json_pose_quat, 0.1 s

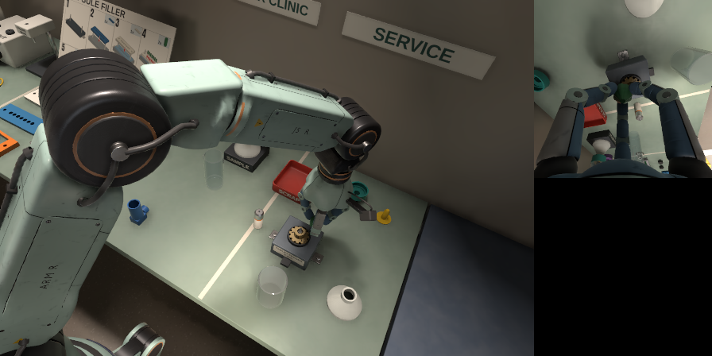R 459 -193 938, 0 0 -100, -77 63 0, 21, tips 0 -18 147, 16 9 146, -18 9 147. Base. Camera 40 -324 1526, 56 36 -75, 61 -79 8
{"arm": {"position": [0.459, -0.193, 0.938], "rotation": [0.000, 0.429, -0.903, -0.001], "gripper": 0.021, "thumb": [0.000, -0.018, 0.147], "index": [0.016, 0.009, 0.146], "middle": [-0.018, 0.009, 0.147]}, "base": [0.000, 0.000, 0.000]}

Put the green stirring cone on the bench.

{"arm": {"position": [0.484, -0.233, 0.926], "rotation": [0.000, 0.382, -0.924, -0.001], "gripper": 0.007, "thumb": [0.000, -0.004, 0.140], "index": [0.000, 0.000, 0.137], "middle": [-0.002, -0.002, 0.138]}}
